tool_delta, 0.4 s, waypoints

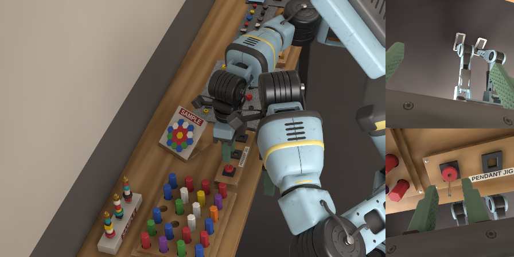R 35 1133 1197, 0 100 -1, 30 1 95, 31. L 124 947 944, 0 100 0, 30 0 95, 110. Base. Camera 2040, -3 66 75, 100 5 0

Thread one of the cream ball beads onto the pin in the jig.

R518542464499500499496 L500500500 B500500500
